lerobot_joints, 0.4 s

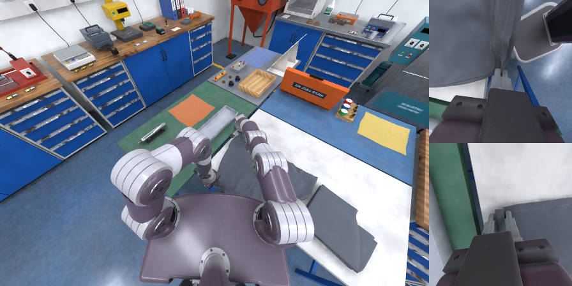R joints -7 91 12 23 -21 40 56, 665 -170 838, 28 -20 -94, -58 -82 0, 23. L joints -31 22 80 77 -55 -12 -41, 276 13 841, 2 -21 -98, -79 59 -14, 3. Torso joints 828. Base. Camera 13 3 1691, 55 3 -84, 5 -100 0
{"right_j1.pos": -6.7, "right_j2.pos": 90.5, "right_j3.pos": 12.3, "right_j4.pos": 23.3, "right_j5.pos": -20.8, "right_j6.pos": 40.4, "right_j7.pos": 56.4, "right_grip.pos": 24, "left_j1.pos": -31.4, "left_j2.pos": 22.3, "left_j3.pos": 80.3, "left_j4.pos": 76.7, "left_j5.pos": -55.2, "left_j6.pos": -12.0, "left_j7.pos": -40.6, "left_grip.pos": 3, "t1.pos": 828.0, "forward.pos": 0.0, "left.pos": 0.0, "turn_left.pos": 0.0}

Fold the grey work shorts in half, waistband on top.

{"right_j1.pos": -6.7, "right_j2.pos": 90.8, "right_j3.pos": 12.3, "right_j4.pos": 23.2, "right_j5.pos": -20.9, "right_j6.pos": 40.3, "right_j7.pos": 56.5, "right_grip.pos": 8, "left_j1.pos": -31.3, "left_j2.pos": 22.6, "left_j3.pos": 79.9, "left_j4.pos": 77.0, "left_j5.pos": -55.5, "left_j6.pos": -11.9, "left_j7.pos": -40.4, "left_grip.pos": 0, "t1.pos": 827.8, "forward.pos": 0.1, "left.pos": 0.0, "turn_left.pos": 0.0}
